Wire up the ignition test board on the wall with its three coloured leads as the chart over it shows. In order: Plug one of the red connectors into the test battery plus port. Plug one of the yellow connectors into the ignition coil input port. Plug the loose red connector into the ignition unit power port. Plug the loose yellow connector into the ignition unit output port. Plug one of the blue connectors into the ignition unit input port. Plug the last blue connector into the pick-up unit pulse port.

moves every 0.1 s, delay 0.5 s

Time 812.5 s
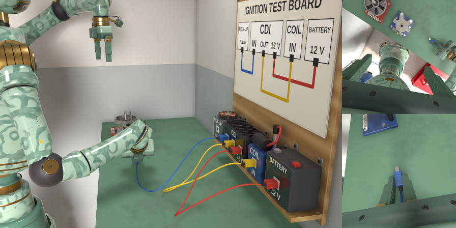C515 R466621529487571570598500518015e418590444 L433531570501600500552500415110e379481618

R517479504500514485500
R518479504499514485500
R519480503498514486500
R519481504498514486500e493510522
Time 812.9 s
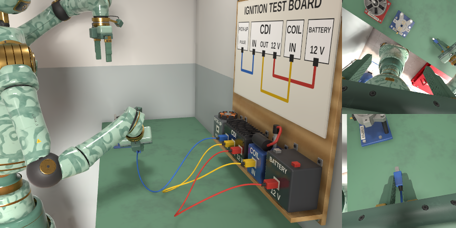C515 R468610529503571570599489507015e418589442 L432531570501600500552500415110e379481618

R520481504497514486500e494511526
R521482503496514486500
R521483503495514486500
R521483503495514486500
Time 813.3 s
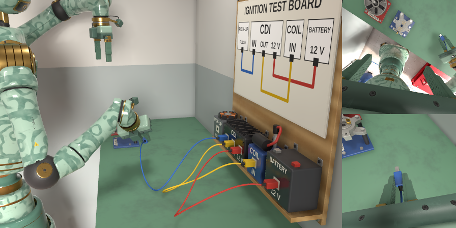C515 R476601531531568567594469487015e414593445 L432531570501600500552500415110e379481618

R520482503494514487500
R520482502493514487500
R520482502492514487500
R520483502492514488500
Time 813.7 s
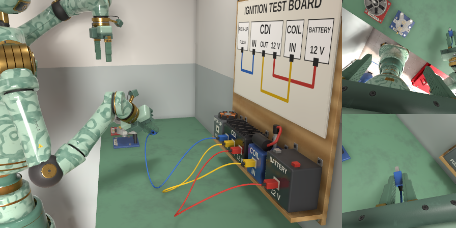C515 R485593532557562555582450472015e412596455 L432531570501600500552500415110e379481618

R520483502492514488500
R520483502491514489500
R520484502490514489500
R521487502490514490500
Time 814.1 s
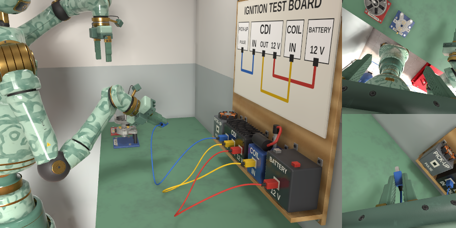C515 R493586533577553536564433462015e414598466 L432531570501600500552500415110e379481618

R522490502489514490500
R522494502489514491500
R522499501488514491500
R521505501488514492500
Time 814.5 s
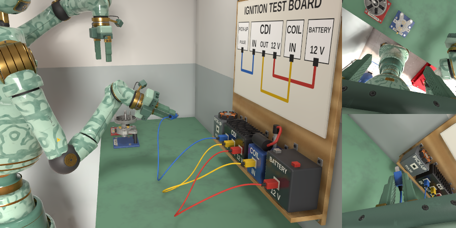C515 R502579534590542513544419460015e418597477 L432531570501600500552500415110e379481618

R519510500488514493500
R517513499487514494500
R514516499487513495500
R512517499487513495500
